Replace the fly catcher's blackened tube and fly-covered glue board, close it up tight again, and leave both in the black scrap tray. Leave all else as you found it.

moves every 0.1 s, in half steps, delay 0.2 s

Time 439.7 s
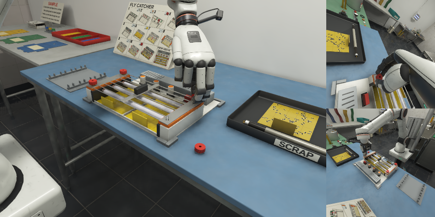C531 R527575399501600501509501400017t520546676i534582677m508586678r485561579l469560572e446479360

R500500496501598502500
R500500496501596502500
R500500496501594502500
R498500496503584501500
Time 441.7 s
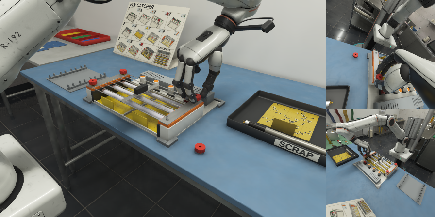C531 R527575398500600501410500456023t520544676i534586678m508590679r485561579l469560572e468498361

R497492499498400501500m501500500r500498507l500499505
R497494499497402499500i500501500r500500505l500501504
R497496499499404498500r500500503l501500502
R497496499499402498500r500500503l501500502
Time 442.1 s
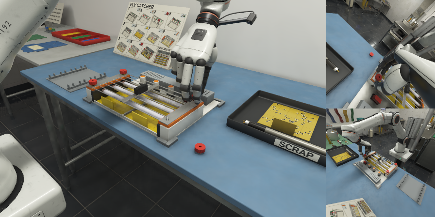C531 R527574398499600501459501409035t521538676i534594678m509595677r486558589l469556580e458490365

R497496499499402498500
R496498500499402498500r500499502l500499502
R496498497502404499500
R497496499502404499500l501499501
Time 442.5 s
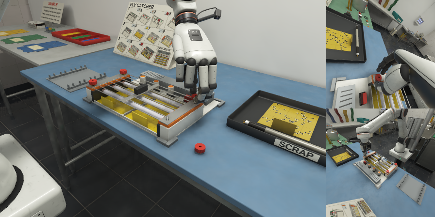C531 R527574399499600500533501406035t521538676i534594678m509595678r486558593l469557582e443477358

R496496497502404499500l501500501
R496498497504404498500l501500501
R496498497504406500500
R496496497504418500500
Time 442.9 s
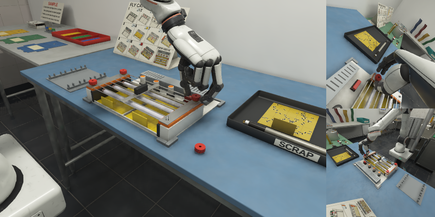C531 R526574399498600499588501452035t521538676i534594678m509595678r486557594l470556584e429467344

R498496496504432498500
R499496498504446498500
R499498498504456500500
R501498497504464500500
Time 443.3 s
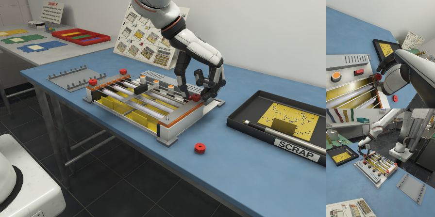C531 R526574398499600498599502513035t521538676i534594678m509595678r486557594l470556585e422463333

R501498497504468500500
R501496497503472501500
R501498497503472501500
R499498498503472501500
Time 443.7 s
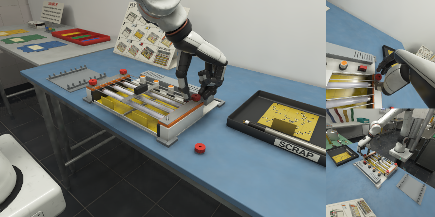C531 R526574398499600499591501542035t521538676i534594678m509595678r486557594l470556585e421463331

R499498498503472501500
R500498500503472501500
R502498499503468501500
R499498498503464501500
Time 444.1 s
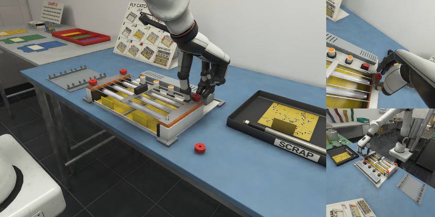C531 R526574398500600498579501561035t521538676i534594678m509595678r486557594l470556585e422463330

R499498498503460501500
R500498500503454501500
R502500499502446504500
R502498499502438504500
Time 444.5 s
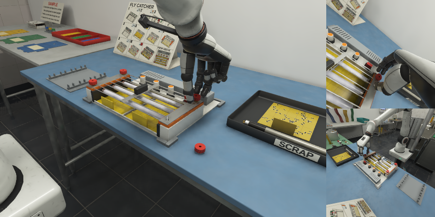C531 R526574398501600499560501580035t521538676i534594678m509595678r486557594l470556585e426464331

R500498500502428504500
R499500498502420504500
R501502497502414504500
R501502497500410504500
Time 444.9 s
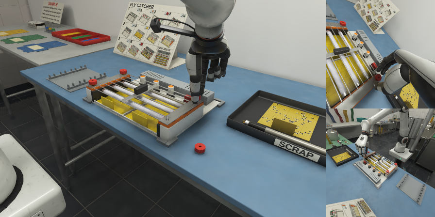C531 R526573398501600499516501599035t521538676i534594678m509595678r486557594l470556585e437467333

R502504499499408503500
R502506499497410504500
R499504498498418505500
R500504500498436505500
